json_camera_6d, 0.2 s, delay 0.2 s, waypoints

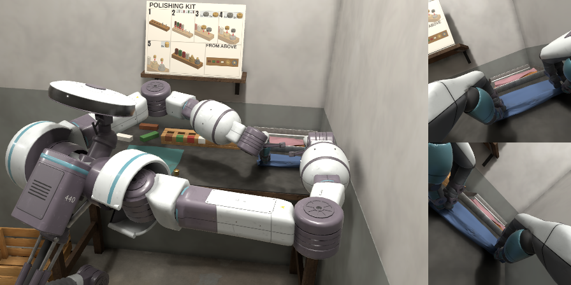R 388 75 1587, 21 68 70, 5 -72 69, 0, tips 22 51 154, 30 70 156, 5 63 156. L 206 60 1602, 23 68 70, -4 72 -69, 0, tips 18 -49 153, 30 -58 153, 6 -68 153. Base. Camera 1582, 3 -90 -43
{"right": {"position": [0.388, 0.075, 1.587], "rotation": [-0.977, 0.111, 0.182, 0.046, -0.723, 0.689], "gripper": 0.000, "thumb": [0.022, 0.051, 0.154], "index": [0.030, 0.070, 0.156], "middle": [0.005, 0.063, 0.156]}, "left": {"position": [0.206, 0.060, 1.602], "rotation": [0.973, -0.134, -0.189, -0.035, 0.723, -0.690], "gripper": 0.000, "thumb": [0.018, -0.049, 0.153], "index": [0.030, -0.058, 0.153], "middle": [0.006, -0.068, 0.153]}, "base": [0.000, 0.000, 0.000]}

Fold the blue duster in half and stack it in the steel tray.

{"right": {"position": [0.386, 0.087, 1.581], "rotation": [-0.978, 0.110, 0.180, 0.045, -0.722, 0.690], "gripper": 0.000, "thumb": [0.022, 0.065, 0.150], "index": [0.029, 0.058, 0.152], "middle": [0.006, 0.057, 0.153]}, "left": {"position": [0.205, 0.074, 1.597], "rotation": [0.973, -0.132, -0.188, -0.035, 0.722, -0.691], "gripper": 0.000, "thumb": [0.022, -0.059, 0.150], "index": [0.030, -0.054, 0.151], "middle": [0.006, -0.067, 0.153]}, "base": [0.000, 0.000, 0.000]}
